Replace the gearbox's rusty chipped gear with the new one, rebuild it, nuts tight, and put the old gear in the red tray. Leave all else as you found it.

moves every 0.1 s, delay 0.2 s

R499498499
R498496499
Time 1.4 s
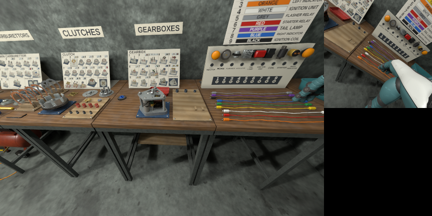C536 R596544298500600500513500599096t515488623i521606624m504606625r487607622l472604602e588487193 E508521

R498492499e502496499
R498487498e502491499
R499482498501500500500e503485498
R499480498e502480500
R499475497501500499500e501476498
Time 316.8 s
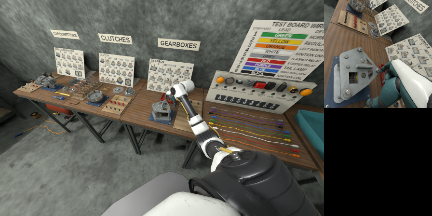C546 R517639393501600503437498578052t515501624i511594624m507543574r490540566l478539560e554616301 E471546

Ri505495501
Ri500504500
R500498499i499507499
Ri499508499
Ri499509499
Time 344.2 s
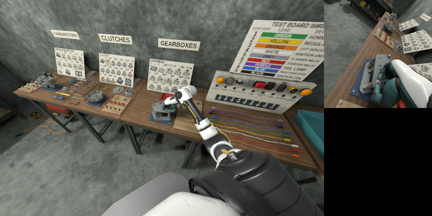C546 R514644377500600500408500540004t517532606i519560608m507544571r490540563l479539557e564616297 E471546

R499498498500511500500m500500497r500500497l500500498
R500499499500516500500m500500497r500500497l500500498
R500499499500518500500
R500499499500519500500m500500497r500501497l500501498
R500499499500519500500
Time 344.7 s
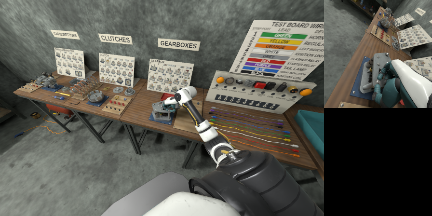C546 R514644377500600500418500557004t516533606i518560609m507544566r490540559l479540553e564619294 E471546

R500499499500519500500
R500499499500519500500i506475480m500501498r499501499l500501499
R500499498501519500500
R500499498501519499500
R500499499500516499500r500502499l500501499
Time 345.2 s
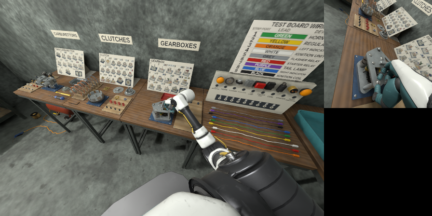C546 R515644377499600500439500579004t516533607i518560609m507544563r490541557l479541552e559623289 E471546

R500499499500511500500
R500499499500508500500
R500499499500499500500
hold
hold
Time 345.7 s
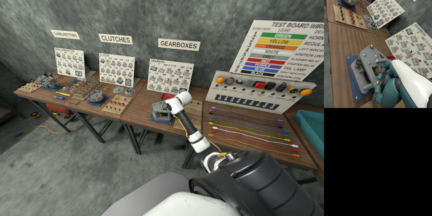C546 R515644377500600500455500589004t515533607i518561609m507545563r490543556l478542551e556625287 E471546

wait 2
R500498499t505520489i504478485
R500497499t502508496i501491495
Rt500499500i500501500
R499495499t500496501i500503500
R499489499t500494501i500505500
R499483499500501500500t500489500i499512499m500499505r500499502l500499501
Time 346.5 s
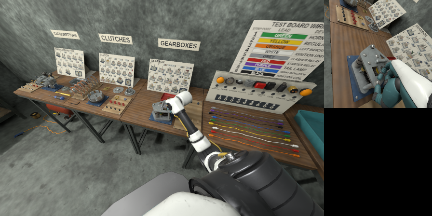C546 R515643376500600500453500588008t515531607i518562609m507545563r490543556l478542551e556625287 E471546

R498481497500504499500t501493499i499508499m500498507r500498506l501498505
R496481495500507499500i499505499m500498508r500498504l500498504
R494481493500511500500m500500506r500499507l501498506
R493481492500515500500m499501504r500499505
R492482491500517500500m499501503r500499505l501499504
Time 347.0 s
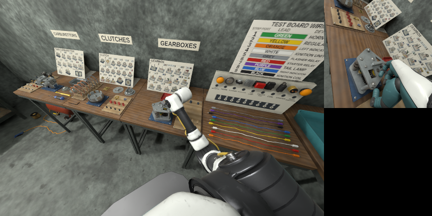C546 R514635375500600500462500592019t516523606i517571608m507543571r490541561l478540555e552625289 E471546

R491481491500518500500r500500502
R492481490500518499500i500499500m500500501r500500501
R492480490500518499500
R492481490500517499500
R493483491500516500500
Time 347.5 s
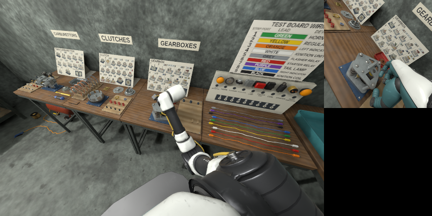C546 R510626371500600500493500600019t517523606i517570608m506544574r490540566l479539559e533627288 E471546

R495487493500512500500
R497491495500508499500
hold
R499497499
R499498499
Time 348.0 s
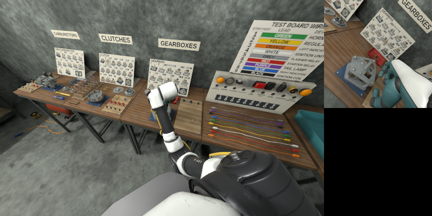C546 R508621368500600500512499599019t517523606i517570608m506544574r490540566l479539559e522625287 E471546

hold
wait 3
R499499498
hold
hold
hold
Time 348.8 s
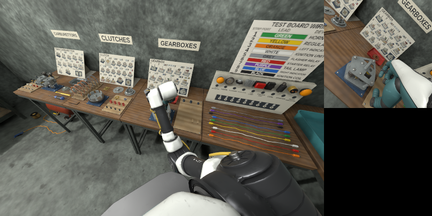C546 R508621368501600500512500599019t517523606i517570608m506544574r490540566l479539559e522625287 E471546

hold
hold
hold
hold
hold
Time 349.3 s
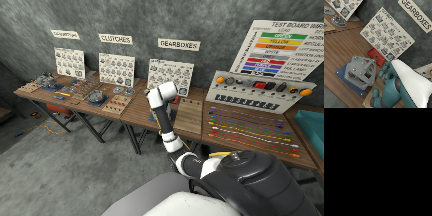C546 R508621368501600500512500599019t517523606i517570608m506544574r490540566l479539559e522625287 E471546

hold
hold
hold
hold
hold
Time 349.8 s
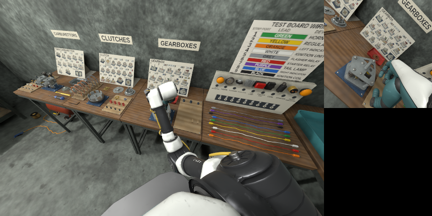C546 R508621368501600500512500599019t517523606i517570608m506544574r490540566l479539559e522625287 E471546

done
